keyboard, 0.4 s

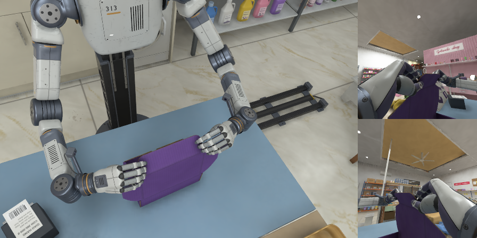R -43 780 371, 85 28 44, 45 -83 -34, 0, tips 20 42 123, 21 58 127, 4 51 125, -12 49 121, -27 49 109. L 137 779 461, -86 28 -42, -1 82 57, 0, tips 19 -41 123, 22 -58 126, 5 -51 125, -12 -50 121, -27 -49 110. Base. Camera 1856, 7 81 57, 100 -9 0

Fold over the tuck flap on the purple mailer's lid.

R> a2 f17 w4 k21 l10 index 0 -2 -1 middle 0 -1 -1 L> a2 f16 w4 k21 l11 thumb -1 1 0 index 0 3 -2
